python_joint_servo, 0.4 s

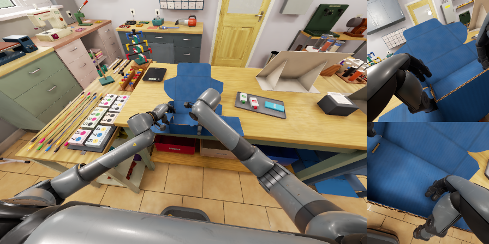R joints 35 19 -41 101 27 -105 65, 525 -38 33, -39 7 -92, 90 -19 -39, 73, tips 16 -1 123, 27 87 124, 6 89 124, -16 85 121. L joints 7 47 -36 120 3 -39 62, 565 128 65, 36 -34 -87, -91 9 -41, 51, tips 15 -12 123, 27 -80 125, 6 -80 124, -16 -80 121. Torso joints 712. Base. Head 7 50. Camera 122 9 562, 64 7 -77, 11 -99 0
right.servo_j([0.607, 0.332, -0.717, 1.771, 0.463, -1.840, 1.130])
right.gripper.move(0.073)
right.move_thumb(0.016, -0.001, 0.123)
right.move_index(0.027, 0.087, 0.124)
right.move_middle(0.006, 0.089, 0.124)
right.move_ring(-0.016, 0.085, 0.121)
left.servo_j([0.125, 0.826, -0.620, 2.097, 0.059, -0.683, 1.078])
left.gripper.move(0.051)
left.move_thumb(0.015, -0.012, 0.123)
left.move_index(0.027, -0.080, 0.125)
left.move_middle(0.006, -0.080, 0.124)
left.move_ring(-0.016, -0.080, 0.121)
torso.move(0.712)
base.move(0.000, 0.000, 0.000)
head.move(0.114, 0.877)

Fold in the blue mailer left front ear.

right.servo_j([0.606, 0.321, -0.719, 1.722, 0.494, -1.840, 1.118])
right.move_thumb(0.017, 0.001, 0.123)
right.move_index(0.027, 0.090, 0.125)
right.move_middle(0.006, 0.090, 0.124)
left.servo_j([0.229, 0.833, -0.723, 2.079, 0.172, -0.614, 0.989])
left.gripper.move(0.050)
left.move_thumb(0.019, -0.014, 0.123)
left.move_index(0.027, -0.081, 0.125)
torso.move(0.711)
